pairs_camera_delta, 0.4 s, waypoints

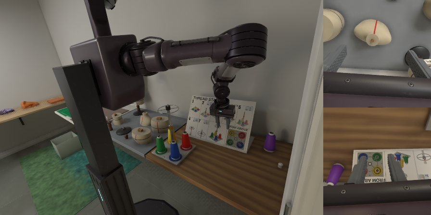R 321 95 822, 23 84 48, -80 -12 59, 38. L -220 -114 1337, 14 92 36, -72 -16 67, 110. Base. Camera 645, -14 -92 -37

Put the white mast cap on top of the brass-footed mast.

R: position x=+99 y=+65 z=-16 rotation rx=+6.8 ry=+28.5 rz=+7.7 | L: position x=+0 y=+0 z=+1 | base forward=+0 left=+0 turn_left=+0.0
